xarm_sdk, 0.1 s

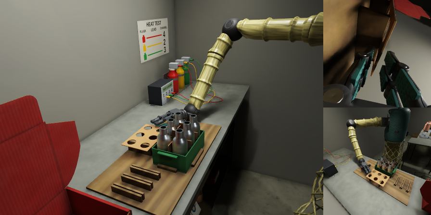R 843 -289 60, 76 65 0, 0 0 100, 23. Camera 736 672 555, 7 -92 -39, -100 -5 -6
arm.set_servo_cartesian([842.5, -288.9, 60.2, 90.0, -0.1, 130.2])
arm.set_gripper_position(177)

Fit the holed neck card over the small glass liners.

arm.set_servo_cartesian([842.8, -289.3, 59.7, 90.0, -0.1, 130.2])
arm.set_gripper_position(2)
